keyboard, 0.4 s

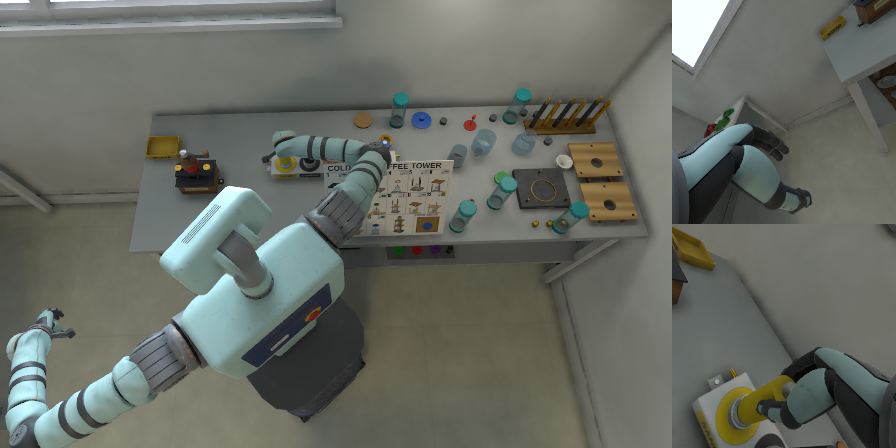R -204 1287 845, 0 100 4, -31 -4 95, 28, tips 21 18 104, 16 59 105, 2 58 104. L -819 1278 232, 0 100 0, 56 0 -83, 51, tips 13 -8 105, 18 -71 106, 4 -71 105. Base. Camera 1419, -1 92 40, 100 1 0

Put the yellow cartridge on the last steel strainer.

R> a1 r14 w2 x14 thumb -3 -14 9 index 0 9 4 middle -1 5 2 L> w1
